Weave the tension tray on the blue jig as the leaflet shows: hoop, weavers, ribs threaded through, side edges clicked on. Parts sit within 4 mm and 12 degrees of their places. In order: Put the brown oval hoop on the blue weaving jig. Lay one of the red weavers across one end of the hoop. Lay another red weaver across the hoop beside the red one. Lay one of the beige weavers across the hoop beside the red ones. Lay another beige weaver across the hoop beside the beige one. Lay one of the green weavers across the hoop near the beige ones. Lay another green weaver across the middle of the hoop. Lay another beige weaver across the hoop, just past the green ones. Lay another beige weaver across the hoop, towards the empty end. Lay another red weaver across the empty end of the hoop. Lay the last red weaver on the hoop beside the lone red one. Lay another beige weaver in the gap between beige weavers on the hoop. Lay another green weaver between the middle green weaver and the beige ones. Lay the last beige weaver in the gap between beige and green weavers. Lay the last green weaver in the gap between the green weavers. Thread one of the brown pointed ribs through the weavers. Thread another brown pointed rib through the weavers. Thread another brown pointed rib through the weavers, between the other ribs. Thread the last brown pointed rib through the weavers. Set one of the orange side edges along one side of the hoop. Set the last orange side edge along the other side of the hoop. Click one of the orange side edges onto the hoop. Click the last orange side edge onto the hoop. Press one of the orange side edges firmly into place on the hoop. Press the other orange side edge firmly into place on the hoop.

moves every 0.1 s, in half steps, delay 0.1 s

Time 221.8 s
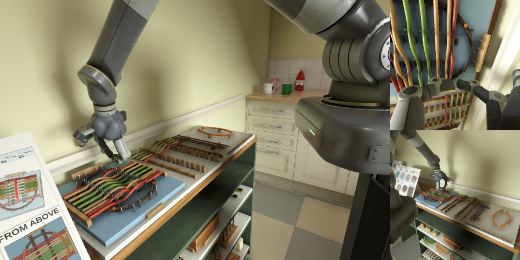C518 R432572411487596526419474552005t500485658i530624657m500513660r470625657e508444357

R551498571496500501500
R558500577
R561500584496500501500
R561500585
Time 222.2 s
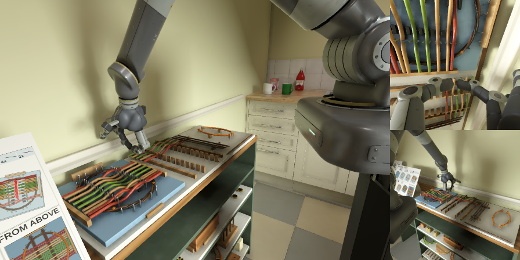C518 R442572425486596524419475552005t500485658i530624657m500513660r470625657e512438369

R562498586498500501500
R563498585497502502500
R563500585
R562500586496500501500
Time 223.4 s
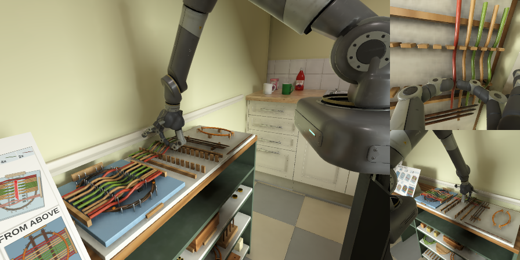C518 R470586464484597519419476554005t500485658i530624657m500513660r470625657e522440406

hold
hold
hold
hold
Rt500505499m500496500
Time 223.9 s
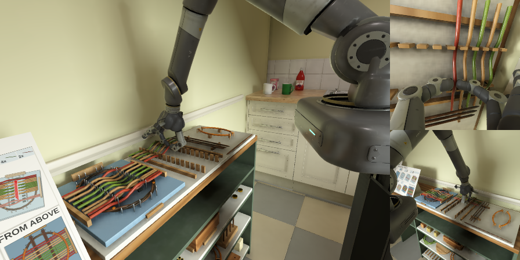C518 R470587464484597519419476554005t500485658i530624657m500513660r470625657e521441407

hold
Rt500502500m500500501
Rt500500499i500499501m500497498r500499501
Rt500501498i500496504m500495496r500496503
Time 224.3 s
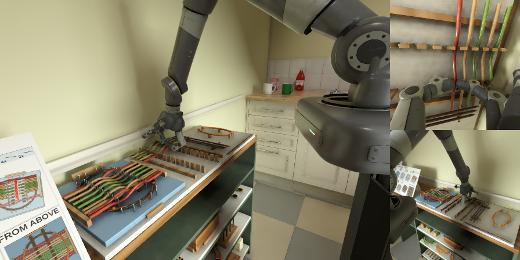C518 R470587464484597519419476554002t500487658i530624657m500512661r470625657e521441407

Ri500495505m500495497r500495505
Rt500503499i500492506m500495498r500495504
Ri500493505r500493506
Ri500495504r500493505
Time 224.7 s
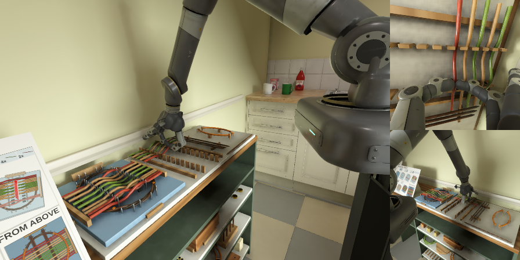C518 R470587464484597519419476554001t500487658i530617663m500511659r470619662e521441407

Ri500494504r500495503
R500496500
R500486500i500496502r500497502
R500474500i500498501r500496503
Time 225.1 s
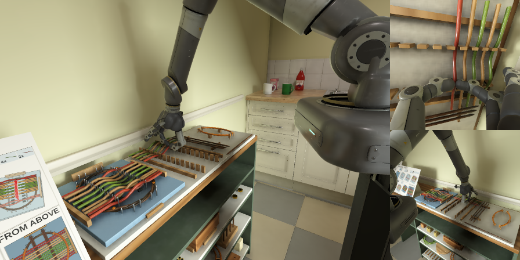C518 R470586464484597519419476554001t500487658i530610668m500511660r470613666e522441407

R500460500t500503498i500497502m500494497r500494504
R497450495500494500500t500504498i500495503m500493497r500494504
R490444485499480498500i500493504m500492496r500494504
R479448474500462497500t500505497i500493504r500494504
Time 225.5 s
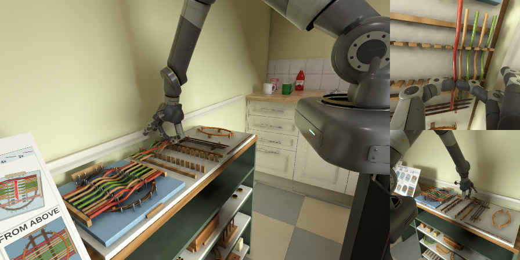C518 R469578463483597519418476552000t500487658i530607670m500511660r470607670e525435404

R466468456502440499500i500493504m500491495r500495503
R455488441500422497500i500493503
R449498436500412497500
R446500435499408498500i500496502r500498501e511514536
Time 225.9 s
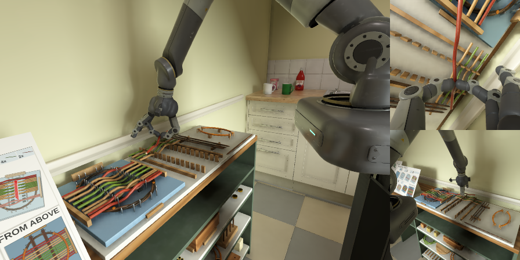C518 R461570452478597510403477504000t500487658i530597675m500511660r470601674e531431406

R445500434500408500500e504522536
R444502432500408500500
R445502434500408500500r500498501
R445502434501408502500
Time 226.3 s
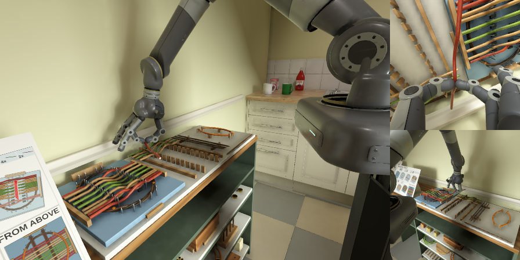C518 R449571437478597494424479439000t500487658i530595676m500511660r470600674e532435414

R447500432501408502500
R445500434501410502500
R444502432501408502500
R444502432501408502500
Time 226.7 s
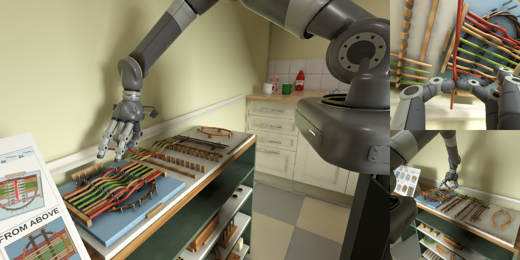C518 R437571422486597482482480404000t500487658i530595676m500511660r470598675e527445419

R445502431501408502500
R447502432501410502500
R447502432502412503500
R450506437501418504500
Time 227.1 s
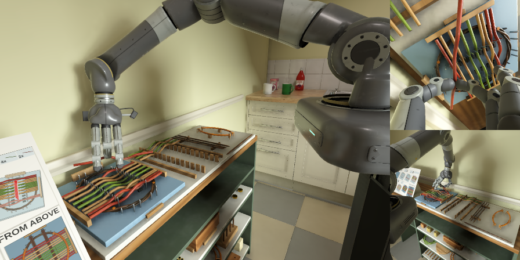C518 R425571407500598478549481415000t500487658i530595676m500511660r470598675e515458416

R461516449500434503500
R473526465500454500500
R486530483501476502500e482538488
R494524495e496524508
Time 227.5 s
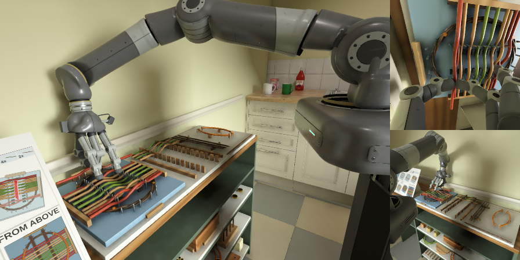C518 R418575397509598480581481445000t500487658i530595676m500511660r470598675e504471407

R501512502e499510508
Re500502503
hold
hold
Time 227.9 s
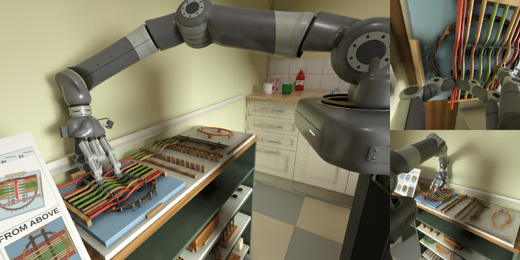C518 R417578397508598480582482446000t500487658i530595676m500511660r470598675e504475408

hold
hold
hold
R500510500497500502500
R498520501495500503500
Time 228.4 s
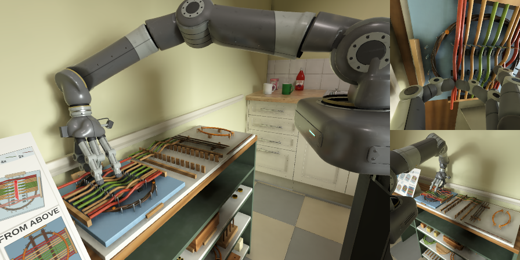C518 R417578397508598480582482445000t500487658i530595676m500511660r470598675e504475408

R502522503
R503514505497500502500
R505508507
R506502508
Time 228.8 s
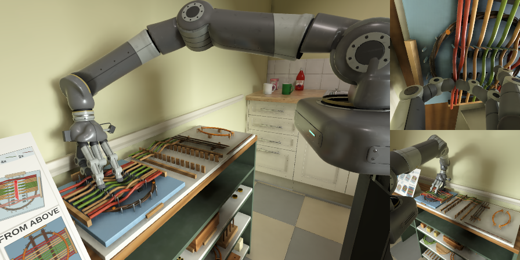C518 R418582397506597477582482446000t500487658i530595676m500511660r470598675e505477410

R503500505
hold
hold
R500500500
hold
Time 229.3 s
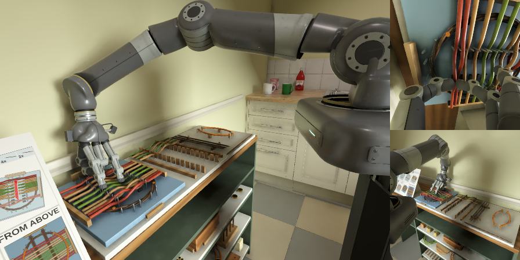C518 R418582398506597477582482446000t500487658i530595676m500511660r470598675e505476411

hold
hold
Rt500503499m500494497r500499500
Rt500501500m500499500r500499500
Rt500499500m500501500r500501500
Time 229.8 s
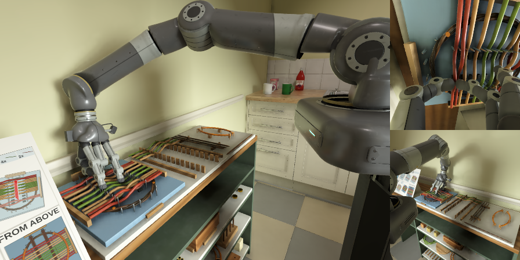C518 R418582398506597477582482446000t500487658i530595676m500511660r470598675e505476411

Rt500498500m500502500r500501500
hold
Ri500504498m500502500r500503498
Ri500515492r500514492
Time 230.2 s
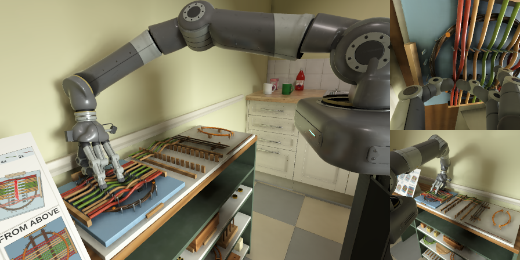C518 R418582398506597477582482446004t500485658i530595676m500513660r470599675e505476411

Ri500517491r500519487
R501494502i500516490r500518487
R501482502i500515489r500510492
R503468505500504500500t500499500i500512490r500509493
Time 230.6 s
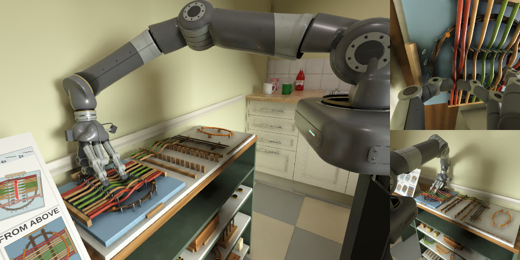C518 R418581398506597477582482446005t500485658i530613666m500513660r470615665e505476411

R508456511499512498500i500509493r500509493
R517456520498526497500r500505496
R530470535495546493500r500503497
R541484547494562492500
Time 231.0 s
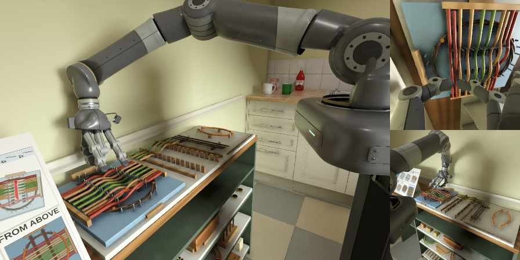C518 R421573401504597475573480434006t500485658i530625657m500514660r470623658e509469413

R547494555494570492500
R552496559491578494500
R555498564488586494500
R559498568487592495500
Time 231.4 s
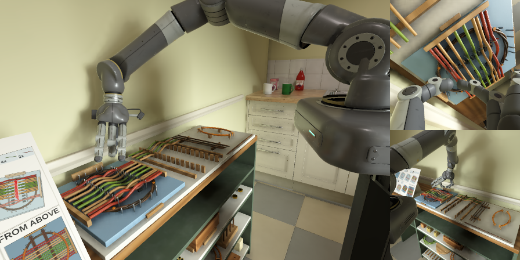C518 R430571411495596471533474409006t500484658i530624657m500514660r470624657e520459423

R562498569486594498500
R563496568487594499500
R562496566487592502500
R562498566486592505500
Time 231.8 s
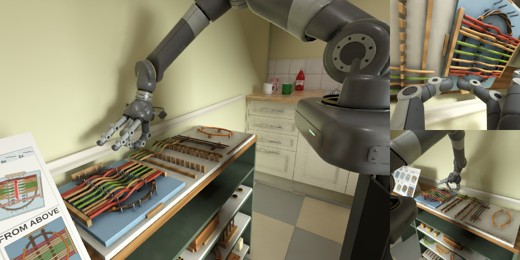C518 R444571429473593473457464417006t500484658i530624657m500514660r470624657e537447430

R562498566490594507500
R559498566491594509500
R558498564493594510500
R559498566495594511500
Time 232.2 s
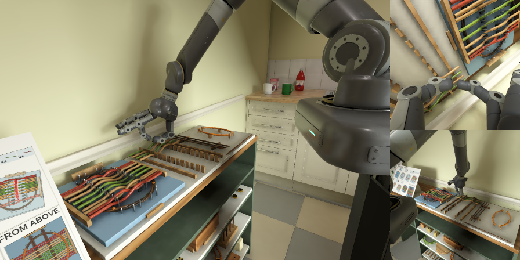C518 R456570442456589489419456461006t500484658i530624657m500514660r470624657e550436430

R558498564499592513500
R551502562501588512500
R539512558503580510500
R519528550503560508500
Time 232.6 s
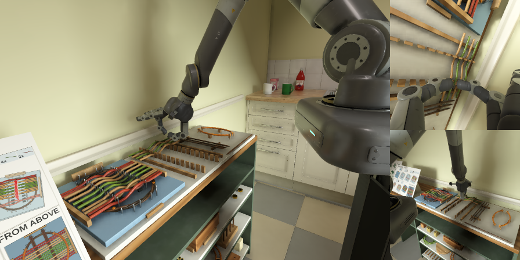C518 R470570459452584525421447530006t500484658i530624657m500514660r470624657e553429424

R493546535502530503500e459538515
R475554523503508500500e462550530
R473554514e468548528
R477544509e476542525
